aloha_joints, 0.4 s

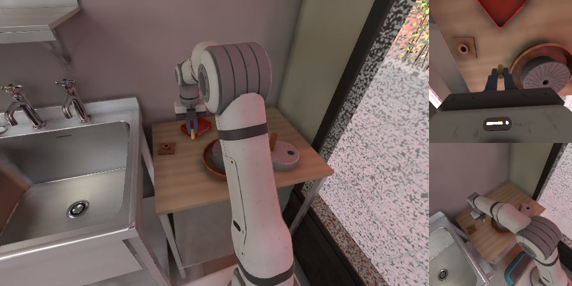R joints -1 27 89 1 64 9, 624 11 926, 0 1 -100, -15 -99 -1, 14. Torso joints 370. Base. Camera 4 124 1409, 71 -24 -66, -31 -95 0
[-0.015, 0.473, 1.553, 0.010, 1.119, 0.157, 0.12, 0.370, 0.000, 0.000, 0.000]

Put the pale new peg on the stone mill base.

[0.139, 0.329, 1.733, -0.001, 1.082, 0.080, 0.00, 0.370, 0.000, 0.000, 0.000]
